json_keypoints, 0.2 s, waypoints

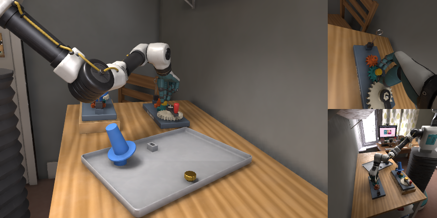R 539 -497 81, 0 0 -100, 99 -13 0, 27, tips 15 27 124, 24 70 126, 6 68 124, -10 40 63, -21 39 56. Base. Camera -465 -768 354, 92 25 -29, 27 -96 4
{"arm": {"points": [538.3, -496.8, 200.9, 515.3, -493.4, 80.8, 562.1, -499.6, 80.9], "thumb": [14.8, 26.6, 124.4], "index": [24.2, 70.1, 125.7], "middle": [6.2, 67.6, 124.4], "ring": [-9.5, 40.3, 62.9], "little": [-21.0, 39.3, 56.3]}, "base": [0.0, 0.0, 0.000]}

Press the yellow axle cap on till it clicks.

{"arm": {"points": [534.4, -496.1, 217.2, 495.8, -492.6, 97.1, 573.5, -498.7, 97.2], "thumb": [14.8, 10.6, 124.3], "index": [23.2, 82.1, 125.7], "middle": [6.2, 84.6, 125.4], "ring": [-9.5, 40.3, 64.9], "little": [-20.6, 39.1, 58.9]}, "base": [0.2, 0.0, 0.000]}
